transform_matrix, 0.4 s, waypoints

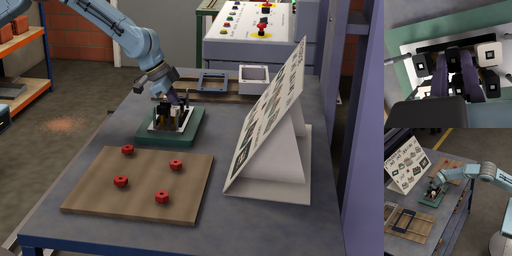R 755 120 77, 52 0 -86, -1 -100 0, 15. Base. Camera 1021 -1163 615, -16 89 -43, 98 17 0
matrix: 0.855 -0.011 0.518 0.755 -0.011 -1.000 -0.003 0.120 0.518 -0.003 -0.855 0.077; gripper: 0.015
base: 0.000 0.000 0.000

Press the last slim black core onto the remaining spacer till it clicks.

matrix: 0.858 -0.009 0.513 0.759 -0.010 -1.000 -0.001 0.120 0.513 -0.004 -0.858 0.069; gripper: 0.000
